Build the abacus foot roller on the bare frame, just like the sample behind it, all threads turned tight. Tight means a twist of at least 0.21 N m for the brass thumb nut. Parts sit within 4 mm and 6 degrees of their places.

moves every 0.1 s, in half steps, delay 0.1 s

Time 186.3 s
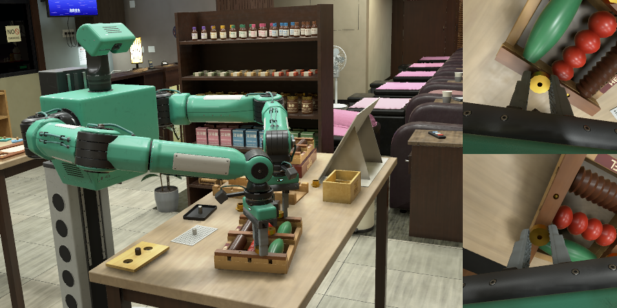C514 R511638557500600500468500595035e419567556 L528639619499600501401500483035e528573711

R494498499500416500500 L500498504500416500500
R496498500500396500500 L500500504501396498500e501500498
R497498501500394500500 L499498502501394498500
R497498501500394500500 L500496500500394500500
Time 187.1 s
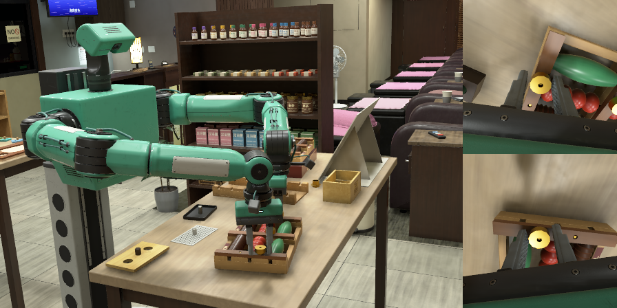C514 R510638556500600500402499478034e418570555 L528639619499600501507501400034e529573711

R497496501500394500500 L499498502501394498500e500500496
R497498501501392498500 L499498502500392500500
R497498501501392498500 L497498501500392500500e500498496
R499498502500394500500 L497498501500394500500
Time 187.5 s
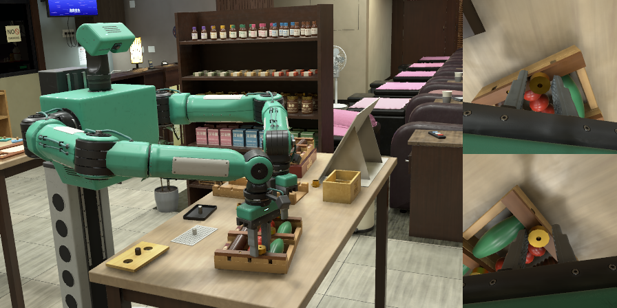C514 R510638556500600500447500415034e418571555 L528639619500600501576501434034e529573711

R499498502498394499500 L499498502500394500500
R497500501500392500500 L499498502500392500500
R497498501500392500500 L499498502500392500500
R499498502501394498500 L497498501500394500500
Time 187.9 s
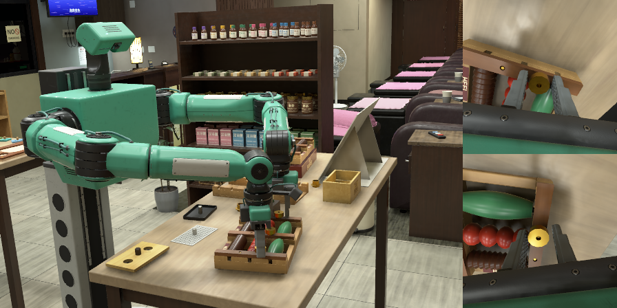C514 R510638556499600500522500403034e418572555 L528639619500600501600500507034e529574711

R499498502501394498500 L499498502500394500500
R497498501500392500500e507508504 L499498502500392500500e498482492
R497496501498394499500 L499498502500392500500
R497496501498394499500 L497496501500394500500
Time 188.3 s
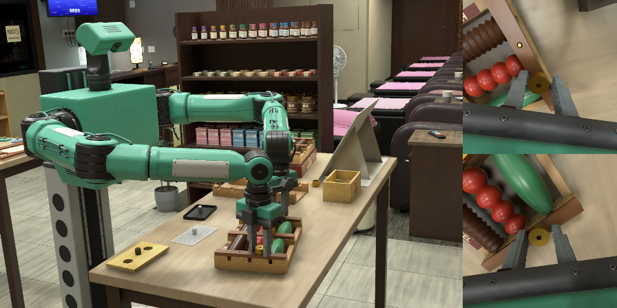C514 R511638556500600500584500446034e418573555 L528639619500600501566499576034e529572711

R497498501500392500500e507506504 L497498501500394500500e498500495
R499500502500392500500 L499498502500394500500
R499498502500394500500 L499498502500392500500
R498498504500394500500 L497498501500392500500e498500495
